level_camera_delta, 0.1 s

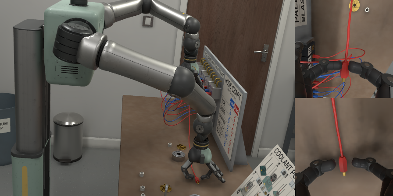R 276 811 1326, 4 100 -2, 100 -4 5, 26, tips 0 -23 129, 23 103 129, 0 21 130, -23 100 131. L 243 575 1727, 4 100 2, -99 4 -15, 8, tips 0 15 128, 23 -80 145, 0 -10 129, -23 -78 145. Base. Camera 818, 3 34 94, 100 -9 0

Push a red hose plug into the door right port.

R501511500500500500497t500502500i500500500m500498500r500503498 L500500500500500500492t500483487i500500500m500521488r500500500 B500500500
